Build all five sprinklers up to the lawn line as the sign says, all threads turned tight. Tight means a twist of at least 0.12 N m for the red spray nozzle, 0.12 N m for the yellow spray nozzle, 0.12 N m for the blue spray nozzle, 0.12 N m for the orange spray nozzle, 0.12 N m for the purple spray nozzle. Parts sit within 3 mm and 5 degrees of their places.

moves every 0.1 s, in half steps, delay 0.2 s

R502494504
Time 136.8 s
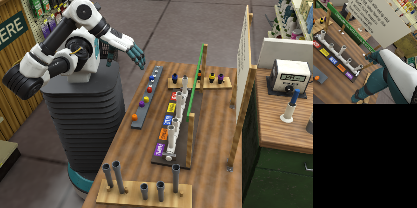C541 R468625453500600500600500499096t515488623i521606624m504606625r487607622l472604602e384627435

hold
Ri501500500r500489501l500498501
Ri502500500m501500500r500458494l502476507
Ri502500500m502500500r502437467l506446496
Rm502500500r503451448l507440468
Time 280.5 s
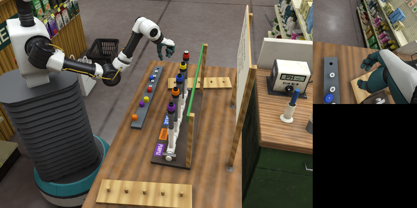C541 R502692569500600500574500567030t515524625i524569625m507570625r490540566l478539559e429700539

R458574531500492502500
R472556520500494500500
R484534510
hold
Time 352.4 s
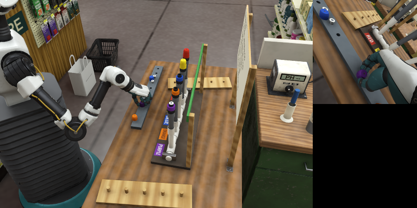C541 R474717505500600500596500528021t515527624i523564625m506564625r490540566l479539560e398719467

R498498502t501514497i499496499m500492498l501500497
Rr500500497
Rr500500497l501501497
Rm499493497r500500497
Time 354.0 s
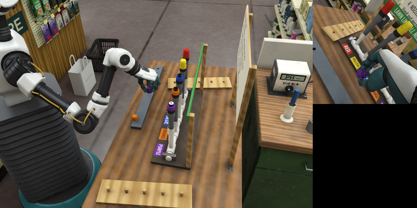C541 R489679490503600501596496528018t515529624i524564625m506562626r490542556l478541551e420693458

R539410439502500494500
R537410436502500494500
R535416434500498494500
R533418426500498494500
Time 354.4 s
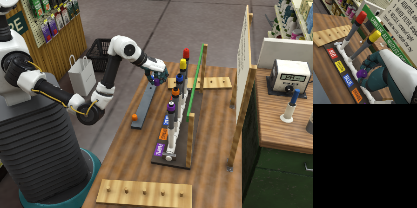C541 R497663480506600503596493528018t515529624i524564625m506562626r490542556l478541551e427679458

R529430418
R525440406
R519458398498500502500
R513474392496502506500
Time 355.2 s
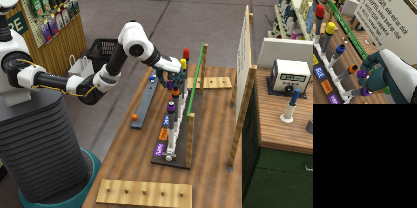C541 R507644442504600502596496529018t515529624i524564625m506562626r490542556l478541551e431650456

R498516472
R498508490498500500500
hold
hold
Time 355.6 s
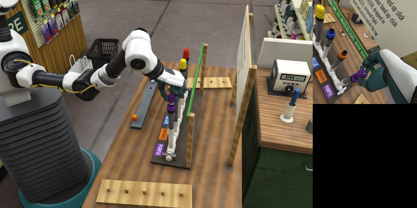C541 R508648431501600501596499529018t515529624i524564625m506562626r490542556l478541551e431647454

hold
hold
hold
R494496502t500512497m500492496r500501500l500501500
hold
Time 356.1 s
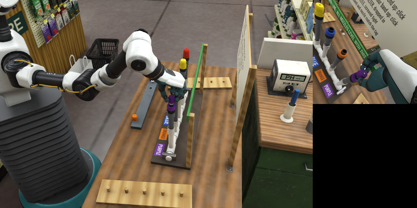C541 R508648432500600500596500529018t515529624i524564625m506562626r490542556l478541551e431647454

hold
hold
R494500500
R492504498
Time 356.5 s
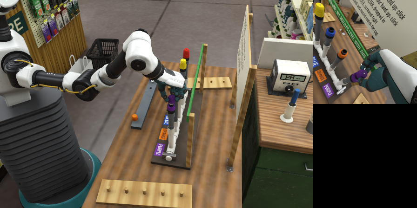C541 R508648432500600500596500529018t515529625i524564625m506562625r490543556l478542551e431647454

R492506498
R494508500
R494508502
R494510502
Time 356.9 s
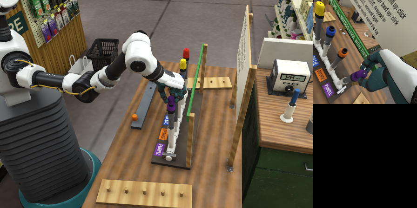C541 R507650431500600500596500529018t515529625i524564625m506562625r490543556l478542551e430650453

R494508502
R496508502
R496496502
R496494500
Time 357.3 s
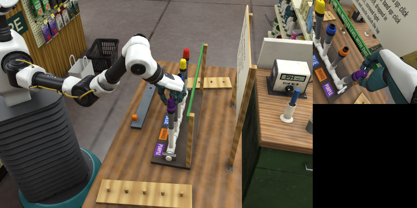C541 R507652431501600500596499529018t515529624i524564625m506562625r490543556l478542551e429652451

hold
hold
hold
hold
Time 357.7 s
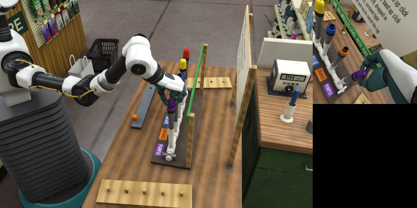C541 R507651431500600500596500529018t515529624i524564625m506562625r490543556l478542551e430651452

R496498502500514500500
R496498502500528500500
R496498502500534500500
R496498502500534500500
R496498502500536500500
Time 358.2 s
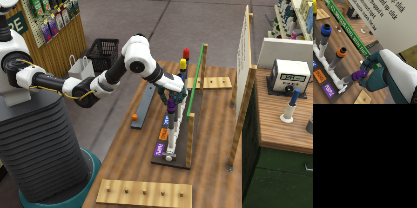C541 R507652431500600500599500514018t514530624i524564625m506562625r490543556l478542551e430655451

R496498502500536500500
R496498502500534500500
R496498502498532500500
R496498502498520500500
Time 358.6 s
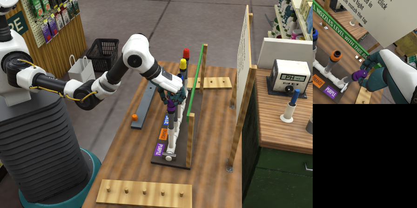C541 R507652431500600500599500487018t514530624i524564625m506562625r490543556l478542551e430658453

R496498502500508500500
hold
Rt502512497
hold
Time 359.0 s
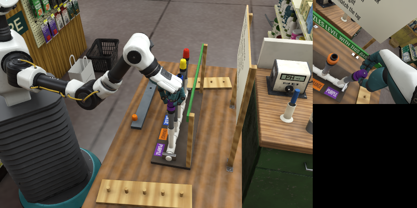C541 R507652431500600500598500480018t514530624i524564625m506562625r490543556l478542551e431659454

R496496502t501506499i500498500m500496499
R498492502t499500500i500499500m500499500
R494492506500498500500t500498500i500502500m500502500
R488492512500496500500t500496500i500504500m500504500
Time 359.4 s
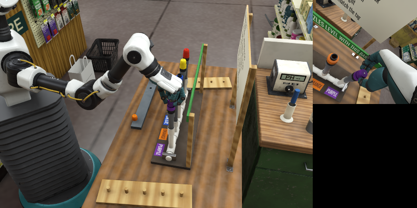C541 R507651431500600500598500480020t514529625i524564625m506563626r490543556l478542551e431659455

R482494504
R484494488
R484496476500498500500m500498499
R476496470500496500500i499499499m500497498
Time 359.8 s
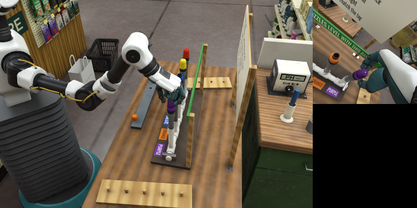C541 R506651431500600500598500482029t514525625i524571626m506569626r490543556l478542551e430660453

R494496476
R530496488500498500500i498493499
R548496507i499493499m500500501
R526496522498496500500i500498500m500502501r500498503l501498502
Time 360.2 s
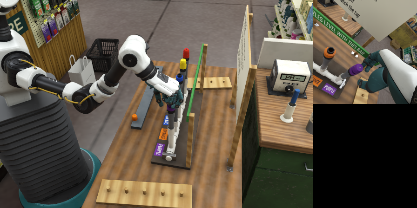C541 R507651427500600501599500484028t514525625i523569625m506566624r490543556l478542551e430657452

R500496524r500497504l500499502
R492498526t504503500
R502498526500498498500t505504500r500500502l500500502
R512498526500496500500t506504499r500500502
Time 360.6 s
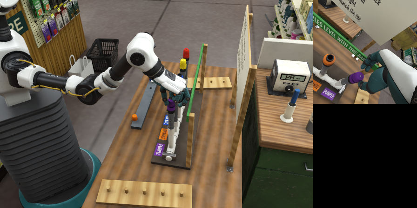C541 R509651430500600500599500486030t511522625i523567625m506568625r490540560l478541553e432655457

R502498526500496500500t507507499
R470498528t505510499r500500502l501500501
R450498519500498498500t503509499
R464496496t499501500i500501501r500500502l501499503
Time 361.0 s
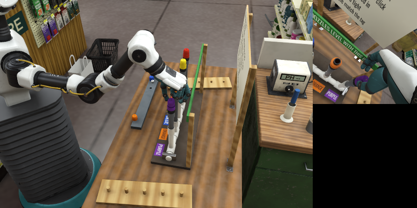C541 R508651436500600499599500488026t517527624i523567625m506568625r490540562l478541555e432658457

R488494476500496500500t498498500r500500502l501498503
R496494462
R489496456500498500500m499495499l500500501
R479496458500498500500t499499500m499495498
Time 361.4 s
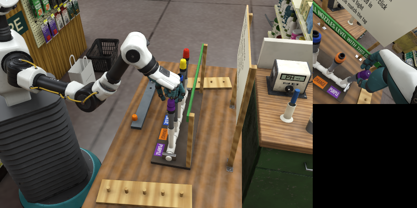C541 R506651433500600499600500490029t516526624i523568626m507572626r490540564l479539558e430660452

R490496470500498500500i500497499m500497499
R524496488i500494498m501500500
R548496509500498500500i500493498
R530496524500496500500i500498499m500501500r500500501
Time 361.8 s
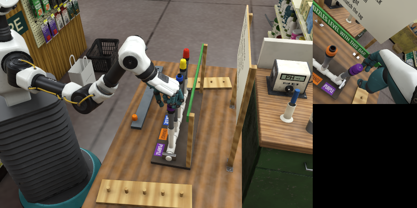C541 R506651426500600500600500491028t515525624i524569625m506567625r490540564l479540558e429657451

R502496524i500501500l500500501
R490498524500498498500
R496498526500498500500t505504500i500501501
R508498528500496500500t506505500
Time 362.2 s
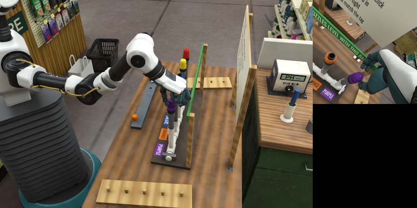C541 R510651430500600500600500493031t511522624i524568625m506568625r490540565l478539559e431654455

R506498526t506506500
R478498524t505509499
R450498519500498500500t503510499
R458498501t500503500
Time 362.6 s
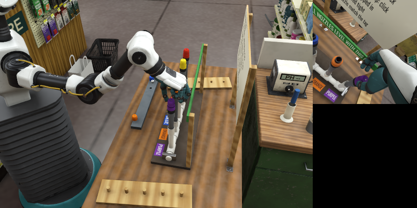C541 R508651436500600500600500495027t517526624i524568625m506568625r490540565l478540559e432657457

R484494480500496500500t498498500r500500501
R498496466
R495496458500498500500
R485496458t499499500m499495499
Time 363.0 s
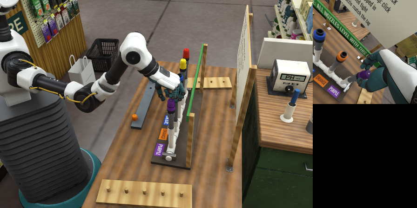C541 R506651433500600500600500497029t516526624i524568625m507572626r490540566l478540559e429659452

R484496466500498500500
R514496484m500499500
R544496505500498500500i498493499m500501501
R538496524i499496499
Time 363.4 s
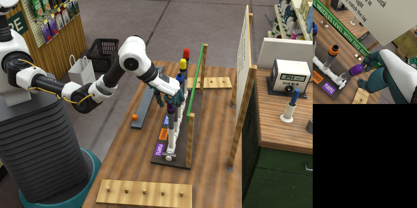C541 R507651426500600501600500498028t515525624i524569626m506567625r490540566l478540559e429656449

R508498526498496500500i500499500m500501500
R490498524i500501500
R492498526500496498500t505503500
R504498528t506504500i500501500
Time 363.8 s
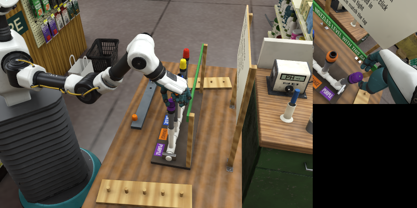C541 R510651430499600500600501500030t511522624i523568625m506569625r490540566l478540559e431653455

R510498526
R486498524500498500500t506508499
R454498521t503511498
R452498505500498500500t501506499
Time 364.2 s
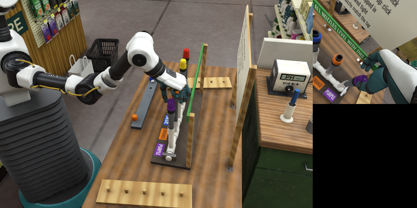C541 R510651435500600500600500502030t516523625i523568625m506569625r490540566l478540559e431655456

R478494484500496500500t498499500
R498494470
R499496460500498500500m500496499
R491496458500498500500m500495499
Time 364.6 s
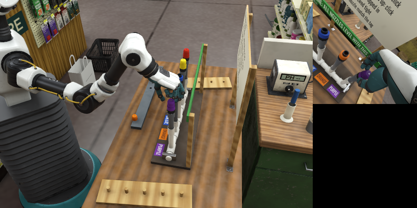C541 R506652434500600500600500505028t516527624i523568625m507572626r490540566l478540559e429659451

R484496462t499499500m500495499
R504496480500498500500i499496499m500499500
R538498502i499493499m500501500
R544496523500496500500i500495499
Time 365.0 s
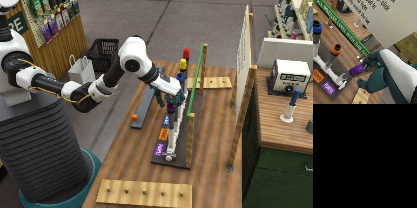C541 R505652426500600500600500506029t515525624i524572626m507567625r490540566l478540559e428656449

R516496528i500499500
R492496524498498498500i500501500
R488498526500498498500t504503500
R496498530500496500500t506503500
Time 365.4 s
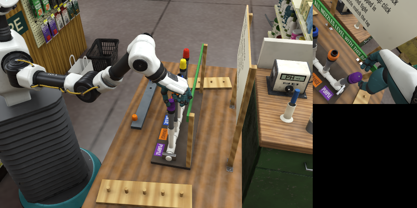C541 R510652430500600500600500507029t510523624i524568625m507568625r490540566l478540559e431652455

R506496532t509502501
R492496532t512503501
R460498531502498498500t515506500
R448498521502496500500t517509500
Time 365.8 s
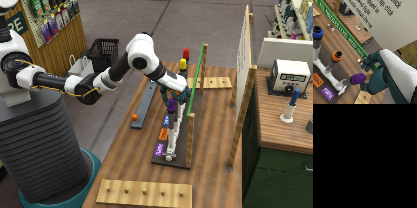C541 R509652434500600500600500509032t511521625i524569625m507568625r490540566l478540559e431653456

R470496494t504503499
R498496474502498500500t496499500
R506498462500498500500
R497498454t496498500m499496499
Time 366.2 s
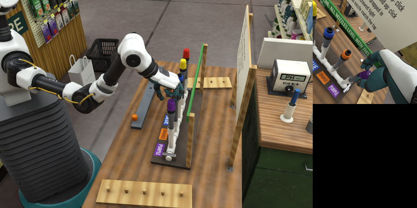C541 R506652434500600500599500512028t518526624i524569625m507571626r490540566l478540559e429659450

R487496458500498500500t498499500
R498496472
R528496496i499493499m500500501
R544496519500498500500i499493499m500501500
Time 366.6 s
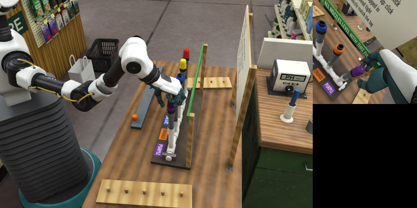C541 R506652427500600500599500513030t515525624i525574626m506568625r490540566l478540559e428655448

R524496530498496500500i500498500m500501500
R494496526i500501500
R486498524498498498500
R486496524500496498500t505502500
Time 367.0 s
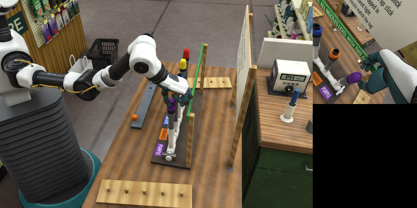C541 R510652430500600500599500514028t510524624i524568625m506569625r490540566l478540559e431650455

R482496514t508501500
R480496506t511501501
R484496502t511502501
Rt506502500
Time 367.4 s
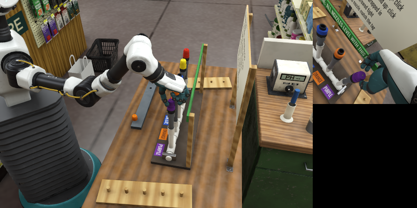C541 R508652432500600500599500516029t514524624i524569625m506569625r490540566l478540559e430654452

Rt499500500
Rt496499500
hold
hold
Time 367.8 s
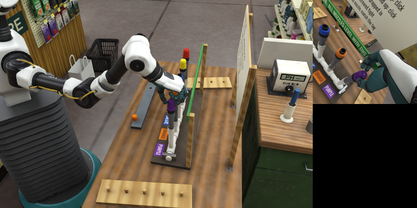C541 R508652432500600500599500516028t517525624i524569625m506569625r490540566l478540559e430655452

R496500502t499505500i500496500m500495500
R496504502
R496504502500502500500t500505500i500496500m500495500
R496500500500504500500t500499500i500496500m500495500
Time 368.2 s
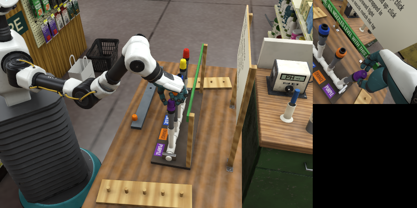C541 R508652431500600500599500516022t515527625i524566625m506565625r490540566l478540559e430655451

R498500500500506500500m500499500
R498500502500510500500t501507498i499499500m500498499
R496500502500520500500t502521494i499495498m499493497r500500497l501500498
R496498502500530500500t503531489i498490496m499488495
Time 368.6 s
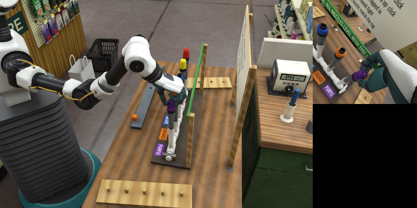C541 R508653431500600500599500512020t515527625i524563625m506563625r490540566l478540559e429656451

R496496502500536500500t504532487i498487495m499487493r500500497l501500497
R498496500500536500500m500486494r500500497
R498496500500528500500t507530488l500500498
R498494500500518500500r500500497l500500498
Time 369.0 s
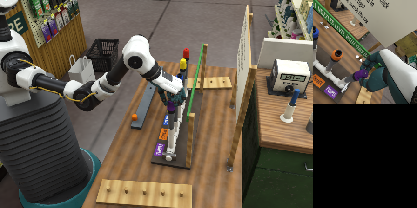C541 R507653432500600500599500487016t511530624i524561624m506562625r490540562l479540556e430659453

R498496500500514500500t509531487m499485493l500501498
R496496500498514498500r500501497l500501498
R496496500498514498500
R498494500500514500500t510531487m498485493r500501498l500501498
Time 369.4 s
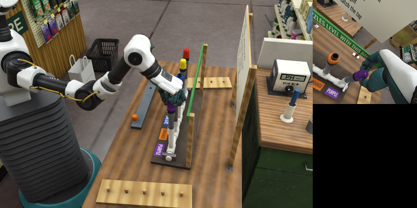C541 R507653432500600499597500478016t511531624i524561624m507563625r490541559l478541553e430660454

R498494500500514500500
R498496500500514500500
R498496500500512500500t510531487r500501499l500501499
R498494500500512500500
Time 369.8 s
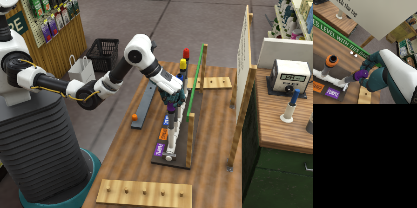C541 R507653432500600500595500470016t512530624i524561624m506562625r490541557l478541552e431661456

R496496500500498500500
Rt512531487r499501499
hold
hold
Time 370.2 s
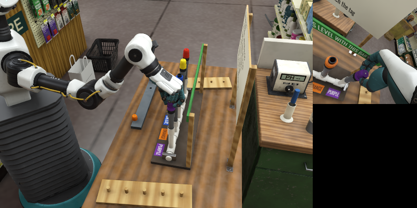C541 R507653432500600500595500470016t512531624i524561624m506562625r490543556l478542551e431661456

hold
R496496502t507519494i498493498m500491497
R494494502t501503500i500499500m500498500
Rt500498500i500502500m500501500
R496492502t501497500i500503500m500503500
R494480502t502494499i500506500m500505499r500499501l500499501
R494466506t503495500i500507501m500505500r501497503l501498504
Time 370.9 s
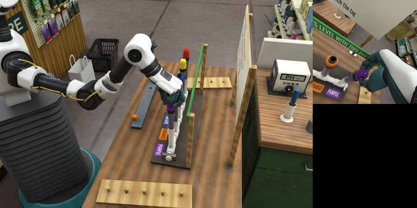C541 R507653432500600500595500469020t511528624i524563625m506565626r489543556l478542551e431660456

R496460520498500498500t502497500i500504500m500503500r500498506l500499503
R501462542498498496500t502500500i500501500r500499504l501498505
R503466572498498492500t501501500r500500503l500500503
R503470596498498490500r500500502l500500502
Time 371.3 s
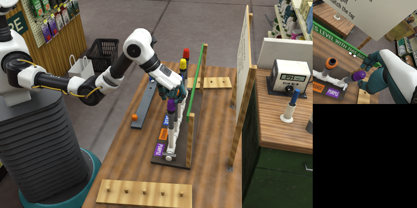C541 R507646436501600499595499470031t514523624i524570625m506569625r490540561l478540555e433656461

R505478612496498490500r500500502l500500502
R503482616496498490500r500500502
R499492618498496492500r500500502
R495504616498496494500r500500502l501500501
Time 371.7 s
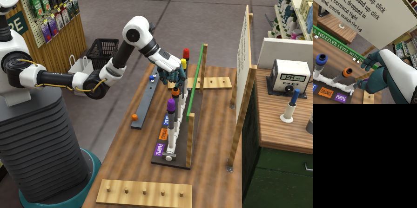C541 R509642457508600497595491471030t515524624i524569625m506569625r490540564l478540558e435659475

R491520614498494496500
R487532610500494496500l501499501
R483544606500494498500
R479550604500494498500
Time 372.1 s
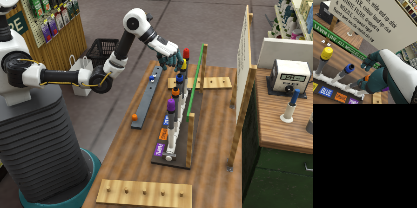C541 R508645477512599496596488474030t515524624i524569625m506569625r490540566l479540559e435666489

R475556598500494500500
R473562594502492502500
R471568592502492504500
R471570588500492504500
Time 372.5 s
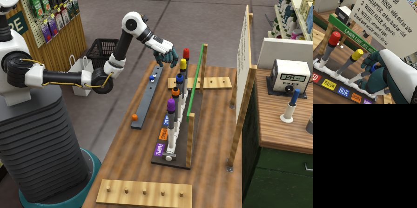C541 R503658500513599497597487479030t515524624i524569625m506569625r490540566l479539560e430678501

R471572588500494504500
R473572586500494504500
R473572586502492504500
R473574586502492504500
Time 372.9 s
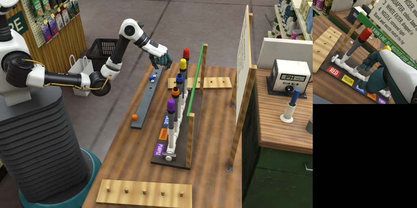C541 R498673518510599498598490483030t515524624i524569625m506569625r490540566l479539560e422689512

R473576584502492504500
R475578584500494506500
R477578580500494506500
R479580578500494508500
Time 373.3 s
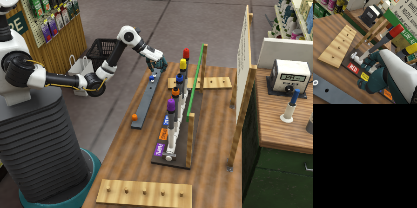C541 R493687533508600499599492488030t515524624i524569625m506569625r490540566l479539560e411698522

R479584572502494508500
R481578566502494506500
R487564546500496504500
R490544528500498502500
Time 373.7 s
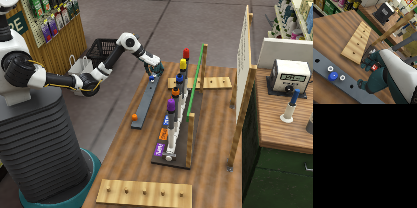C541 R489704548502600500600498492030t515524624i524569625m506569625r490540566l479539560e402703528

R494522514
R496506504
hold
R498496500
